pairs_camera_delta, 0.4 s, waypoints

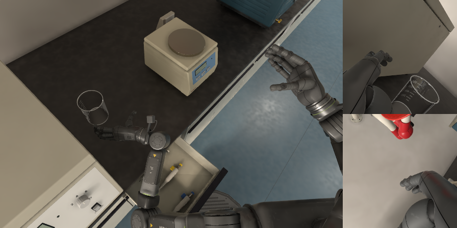R 264 -118 512, -97 -23 -11, 18 -92 35, 96, tips 15 -12 123, 21 106 124, 4 106 125, -13 107 122, -28 104 102. L -237 16 834, -54 -57 62, 84 -35 42, 96, tips 15 37 106, 21 -130 107, 4 -130 108, -13 -131 104, -31 -124 85. Camera 1114, 8 -49 -87

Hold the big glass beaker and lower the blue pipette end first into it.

R: position x=+0 y=+0 z=+0 rotation rx=+0.0 ry=-0.1 rz=+0.0 | L: position x=+7 y=+22 z=+27 rotation rx=+1.3 ry=+5.0 rz=-6.8 thumb thumb_x=+0 thumb_y=-1 thumb_z=+1 index index_x=+0 index_y=+0 index_z=+0 middle middle_x=+0 middle_y=+0 middle_z=+0 ring ring_x=+0 ring_y=+0 ring_z=+0 little little_x=+0 little_y=+0 little_z=-1
